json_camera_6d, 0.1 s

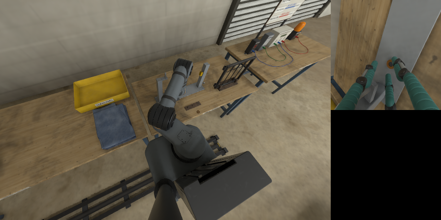R 43 -148 1097, -23 -1 97, 96 15 23, 44. Base. Camera 929, 0 -49 -87
{"arm": {"position": [0.043, -0.148, 1.097], "rotation": [0.152, -0.988, 0.024, 0.961, 0.154, 0.230], "gripper": 0.044}, "base": [0.000, 0.000, 0.000]}

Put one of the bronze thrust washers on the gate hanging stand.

{"arm": {"position": [0.042, -0.149, 1.101], "rotation": [0.152, -0.988, 0.020, 0.963, 0.152, 0.224], "gripper": 0.044}, "base": [0.000, 0.000, 0.000]}
